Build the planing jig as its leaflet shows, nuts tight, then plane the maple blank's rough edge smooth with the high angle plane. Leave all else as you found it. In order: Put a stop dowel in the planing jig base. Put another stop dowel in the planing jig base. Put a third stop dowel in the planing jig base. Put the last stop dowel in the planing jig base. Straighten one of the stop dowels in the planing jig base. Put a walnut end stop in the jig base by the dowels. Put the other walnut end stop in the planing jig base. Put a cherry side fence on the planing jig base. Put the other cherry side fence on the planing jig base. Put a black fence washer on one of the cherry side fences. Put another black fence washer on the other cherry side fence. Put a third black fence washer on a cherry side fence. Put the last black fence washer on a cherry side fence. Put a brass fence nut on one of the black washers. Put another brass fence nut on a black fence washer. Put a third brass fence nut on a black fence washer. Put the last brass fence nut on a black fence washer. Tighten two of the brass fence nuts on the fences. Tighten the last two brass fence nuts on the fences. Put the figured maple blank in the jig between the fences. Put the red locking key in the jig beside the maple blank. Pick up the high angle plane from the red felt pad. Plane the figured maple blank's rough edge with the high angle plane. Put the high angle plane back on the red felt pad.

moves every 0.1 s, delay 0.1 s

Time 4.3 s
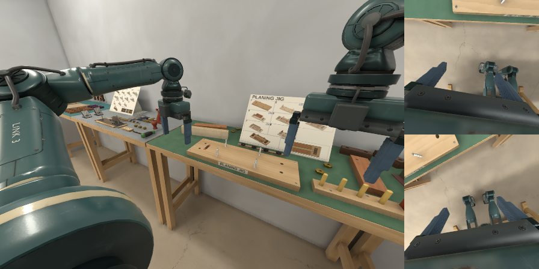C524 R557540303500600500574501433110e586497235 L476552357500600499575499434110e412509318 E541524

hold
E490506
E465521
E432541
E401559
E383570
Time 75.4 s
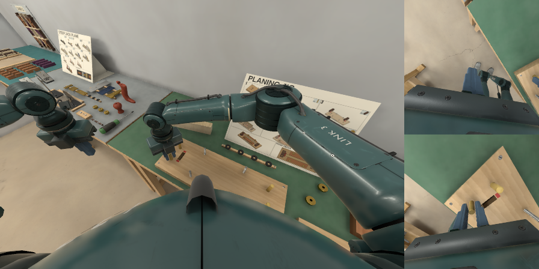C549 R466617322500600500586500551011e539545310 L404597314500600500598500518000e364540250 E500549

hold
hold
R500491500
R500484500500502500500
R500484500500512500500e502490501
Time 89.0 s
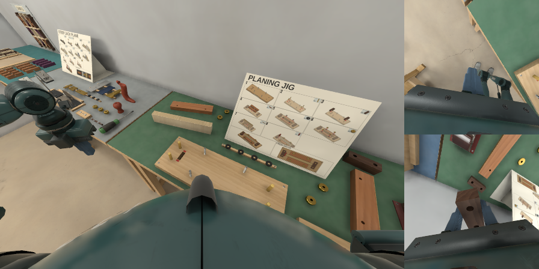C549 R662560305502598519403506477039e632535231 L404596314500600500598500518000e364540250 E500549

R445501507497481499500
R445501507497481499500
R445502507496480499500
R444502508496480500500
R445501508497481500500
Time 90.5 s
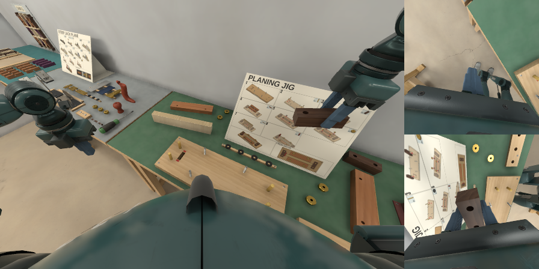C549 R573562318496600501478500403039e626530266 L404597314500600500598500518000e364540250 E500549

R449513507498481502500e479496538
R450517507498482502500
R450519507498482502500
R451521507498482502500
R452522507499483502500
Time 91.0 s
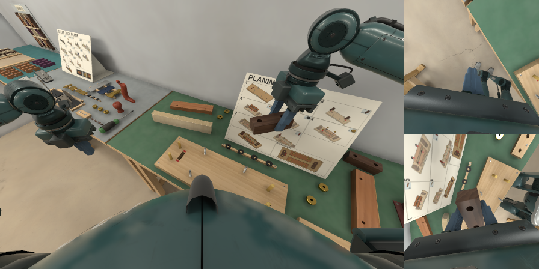C549 R545571321494600494513495401039e612531287 L404596314500600500598500518000e364540250 E500549

R452522508499483503500
R451522508499482503500
R452522507499483503500
R451522507499483503500e461508525
R451522507499482503500
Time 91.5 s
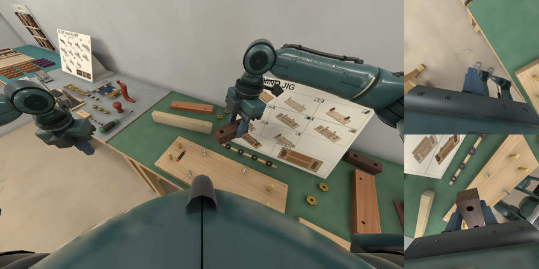C549 R519584325492599489544494411039e593536303 L404596314500600500598500518000e364540250 E500549

R451521508499482504500
R452521508499483504500
R452522507499483504500
R452522507499483504500
R451522508499483504500
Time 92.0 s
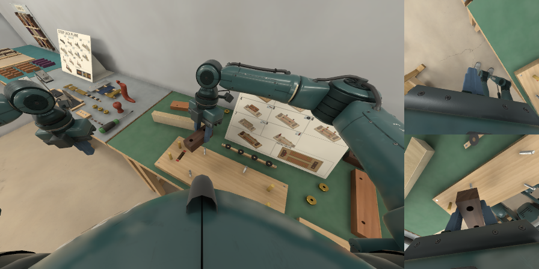C549 R492596329490598483572495430039e568544311 L404596314500600500598500518000e364540250 E500549

R454520508500484504500
R471512505500490503500e470503501
hold
hold
hold
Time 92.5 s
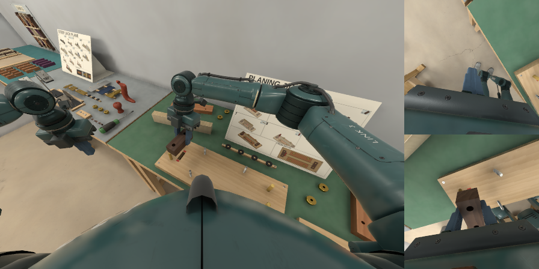C549 R479602331489597481582498442039e555546312 L404597314500600500598500518000e364540250 E500549

hold
R500500500
R492504502500497501500
R477510504500492502500
R474511503500492502500
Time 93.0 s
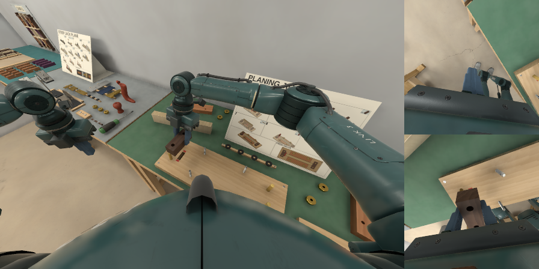C549 R475604332489597480585499447039e549548311 L404596314500600500598500518000e364540250 E500549

R486506501500496501500
R498501501500499501500
hold
hold
R500503500499500501500
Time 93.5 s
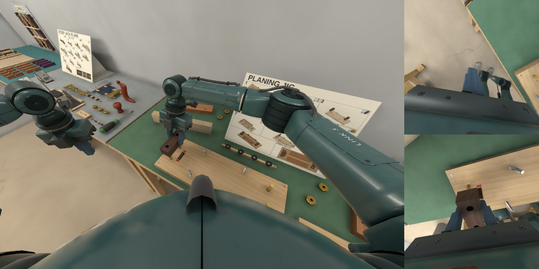C549 R472606332488597479587500450039e546549311 L404597314500600500598500518000e364540250 E500549

R501506501498499501500
R502508501
R500509500
R500510500
R500514500
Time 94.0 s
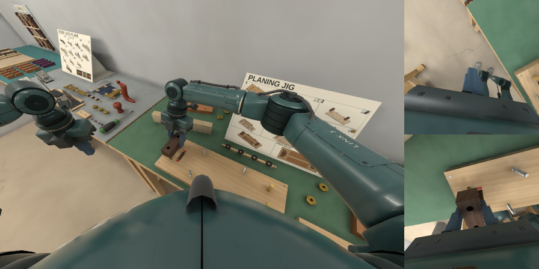C549 R472609333487597478587500451039e546551311 L404596314500600500598500518000e364540250 E500549

R500522500
R500531500
R500536500
R500533500
R500526500
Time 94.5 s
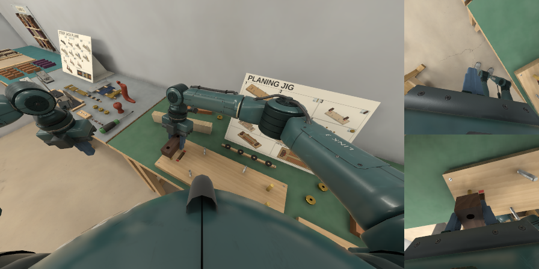C549 R471614333487597478587501451040e544554311 L404597314500600500598500518000e364540250 E500549

hold
hold
hold
R501508499
R501499499
R500490499
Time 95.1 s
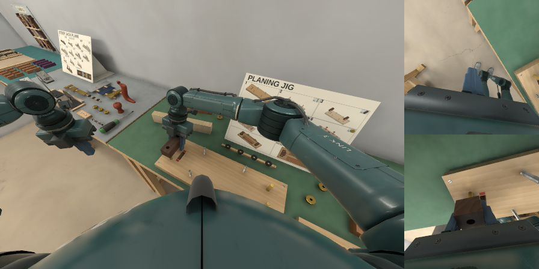C549 R472615333487597478587500451040e545554310 L404597314500600500598500518000e364540250 E500549

R500481500500500501500e503488503
R500478500
R500480500
R499488500
R500496500
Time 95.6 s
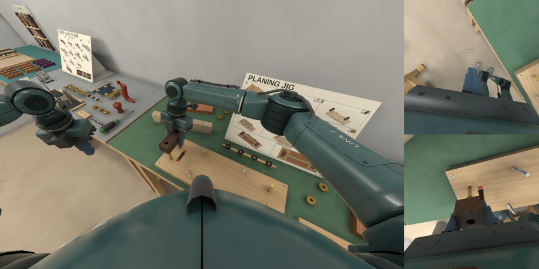C549 R471606333487597478587501451040e546549311 L404597314500600500598500518000e364540250 E500549

hold
hold
hold
R500508500
R501516500500500499500
R501519499
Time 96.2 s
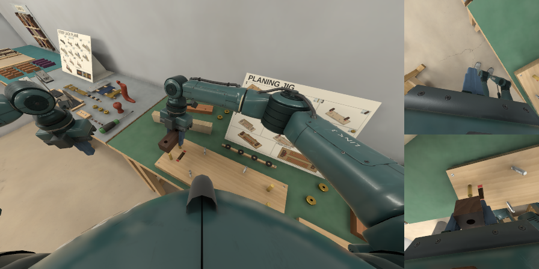C549 R472608333487597478587500451040e545551310 L404597314500600500598500518000e364540250 E500549

R500517499
R500513499
R500509500
R500507500
R500506500
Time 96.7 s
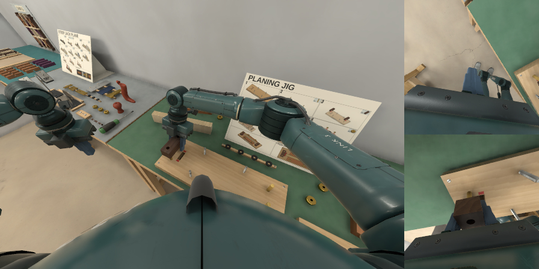C549 R472616332488597477587500451040e545554310 L404597314500600500598500518000e364540250 E500549

R501505500
hold
hold
R501505501
R501510501
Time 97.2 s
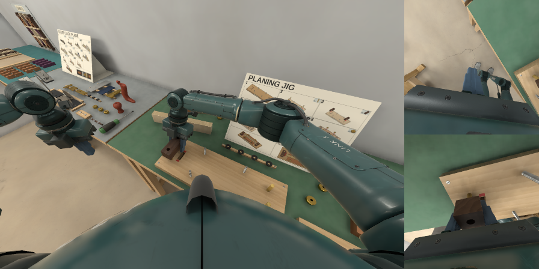C549 R472618332488597477587500451040e545555309 L404597314500600500598500518000e364540250 E500549

R500511501
R500508501
R500504501
hold
hold
R500504501500500500514
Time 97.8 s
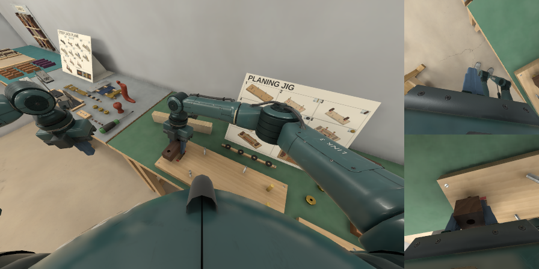C549 R472620332488597477587499451040e544557309 L404597314500600500598500518000e364540250 E500549

hold
hold
hold
hold
hold
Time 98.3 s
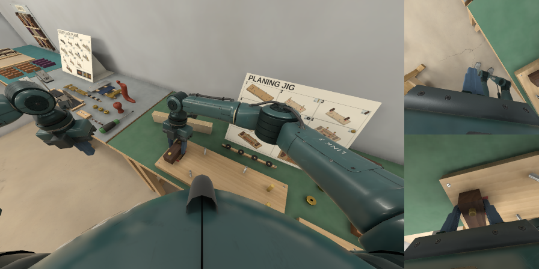C549 R471620333488597478587500451053e543557309 L404597314500600500598500518000e364540250 E500549

hold
R503488499e504491503
R503471498
R502458497
R505457493500498500500
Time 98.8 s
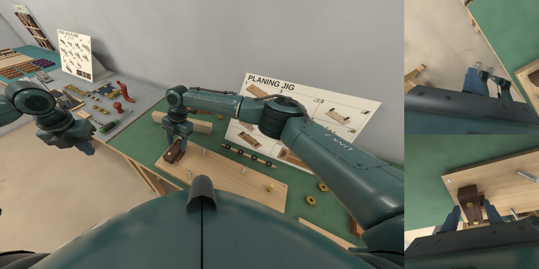C549 R472610332488597478587499451054e546551310 L404597314500600500598500518000e364540250 E500549

R513458484501495501500
R521461475502493501500e533482504
R528463472502492501500e538482502
R532466472502491501500e536483500
R539473476502490501500
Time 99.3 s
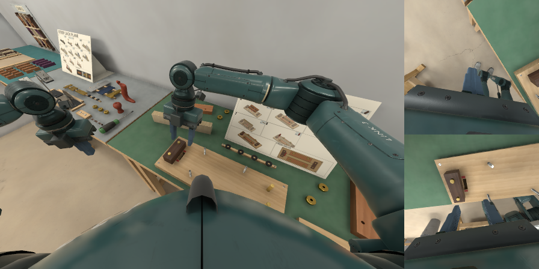C549 R484588320488597480593503462054e563541312 L404597314500600500598500518000e364540250 E500549

R547480481502489501500
R551489487502488501500
R554495491502488500500
R555499494502488500500
R556500496503488501500
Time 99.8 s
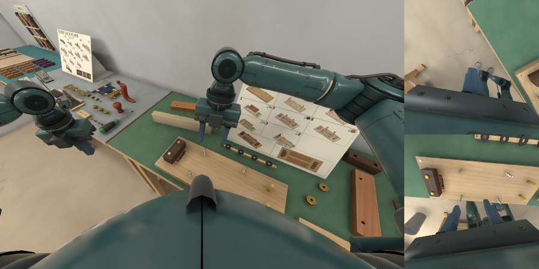C549 R511582314491598483598506483054e588540305 L404596314500600500598500518000e364540250 E500549

R556501496503489501500e549499471
R556501496503489500500e545498468
R555501496502488500500e542499465
R555501497502488500500e539498462
R554501497502489500500
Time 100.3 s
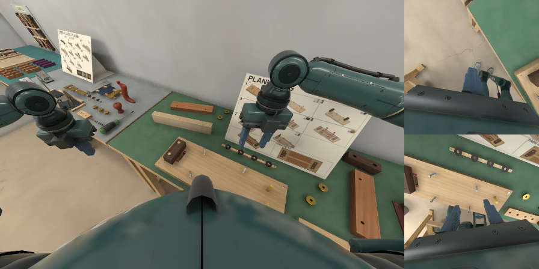C549 R541583311492599487600509505054e613540286 L404597314500600500598500518000e364540250 E500549

R555500496503489500500
R554500496503489500500
R555500496503488499500
R554500497502488499500
R554500497502488500500
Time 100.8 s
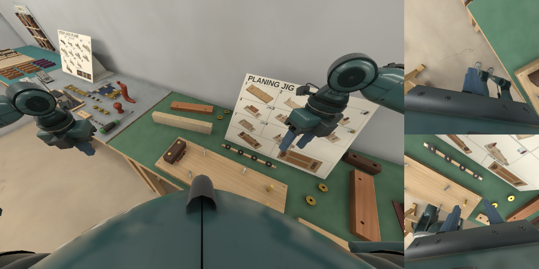C549 R572583309495599490596508526054e628539262 L404597314500600500598500518000e364540250 E500549

R555501497503488500500
R555501497503489499500
R555500497503489499500
R555500497502488499500
R555500497502488499500
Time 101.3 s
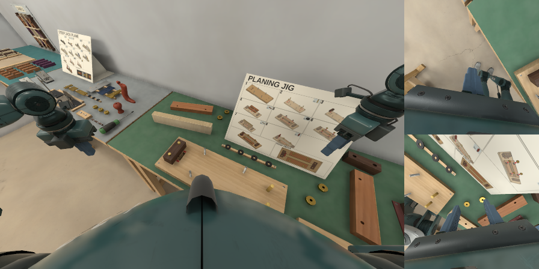C549 R602583307496600494588506546054e632536241 L404597314500600500598500518000e364540250 E500549

R554501497503488499500
R554504499503489499500e501499482
R554508502502489499500e500501490
R552515507502490499500e501502498
R549522510502491499500
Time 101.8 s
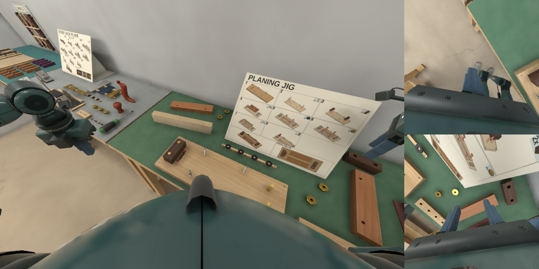C549 R631586307498600497577503563054e633534233 L404596314500600500598500518000e364540250 E500549

R545528514502492499500
R542532517502493499500
R540535519501493499500
R538535519501494499500
R534532517502495499500
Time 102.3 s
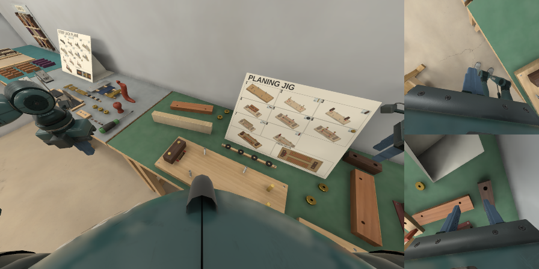C549 R655603315499600499568502573054e632538244 L404596314500600500598500518000e364540250 E500549

R528527515502495499500
R516516509
R504506504500499499500
R499501502
hold
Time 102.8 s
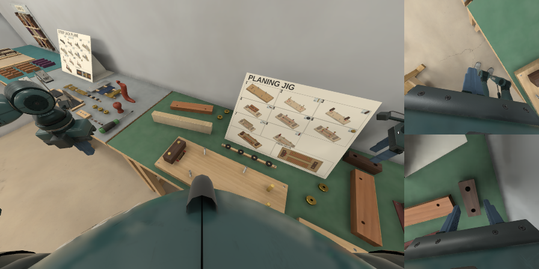C549 R663610318500600500565500576054e631541252 L404596314500600500598500518000e364540250 E500549

R499503501
R498513500
R497525500500500499500
R498530500e498504505
R499527500e498504507
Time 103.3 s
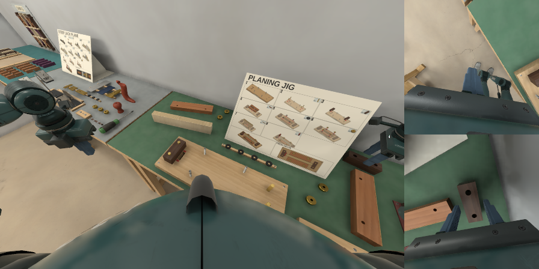C549 R662620318501600500565500576054e630543253 L404597314500600500598500518000e364540250 E500549

R500518501
R500511500
R500505500
hold
hold
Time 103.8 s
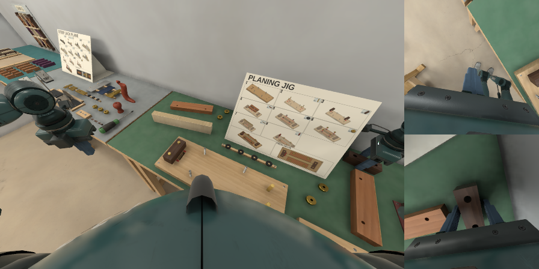C549 R662625318501600500565499576054e629545255 L404596314500600500598500518000e364540250 E500549

R500500500500500500460
R500500500500500500460
R500500500500500500460
R500500500500500500460
R500500500500500500490
R500500500500500500490
R500500500500500500490
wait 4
R499484499
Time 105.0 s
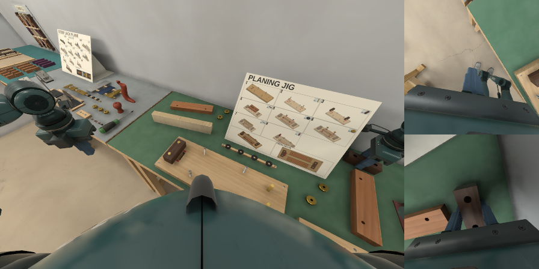C549 R662625318501600500565499576039e629545255 L404596314500600500598500518000e364540250 E500549

R496468497
R488459491500501500500
R478457485500502500500
R474458482500502500500
R472459481500502501500
